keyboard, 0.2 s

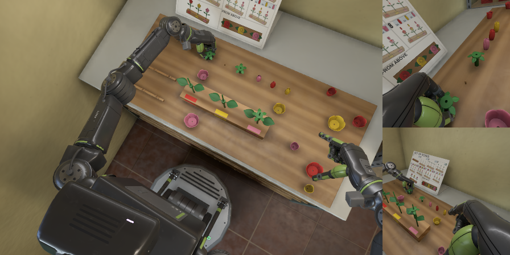R 246 740 76, -50 84 18, 21 -8 97, 72, tips 15 -12 123, 16 105 124, 6 44 74, -10 40 66, -22 39 60. L -59 993 522, 13 94 -31, -91 -1 -41, 1, tips 15 -34 124, 16 -57 126, 6 -44 69, -10 -41 61, -22 -40 55. Base. Camera 1017, -13 97 22, 99 14 0

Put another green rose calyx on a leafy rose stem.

R> x1 L> r1 s1 x1
